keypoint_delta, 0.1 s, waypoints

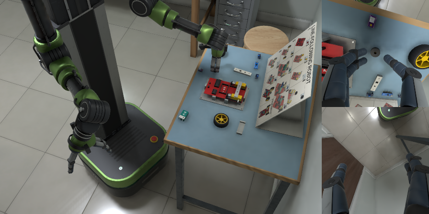R -304 1078 595, 0 100 0, 82 0 58, 126, tips 0 -75 146, 12 74 147, -12 74 147. L 204 1218 1159, 0 100 -1, 23 1 97, 36, tips 0 27 146, 12 -26 147, -12 -25 147. Base. Camera 2059, -4 80 60, 100 5 0

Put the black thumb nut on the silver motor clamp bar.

R500500500t500500500i500500500m500500500 L500519500500499501500499501t500500500i500501499m500500500 B500500500
